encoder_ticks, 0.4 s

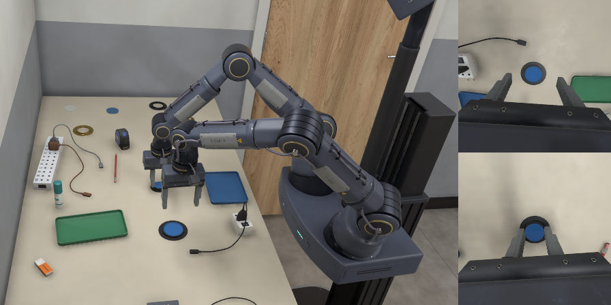R joints 1 52 -20 83 -6 43 82, 537 -306 21, 0 0 -100, 100 0 0, 34. L joints -23 55 10 71 -28 67 -47, 528 -34 157, 0 0 -100, 100 0 0, 80. Torso joints 510. Base. Camera 805 1022 1058, -30 -78 -55, -95 27 13
2055,2639,1824,2992,1978,2532,2978,34,1783,2674,2160,2854,1733,2815,1518,80,510,0,0,2048

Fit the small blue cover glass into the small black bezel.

2057,2642,1825,2990,1979,2531,2977,49,1783,2674,2160,2854,1733,2815,1518,80,510,0,0,2048
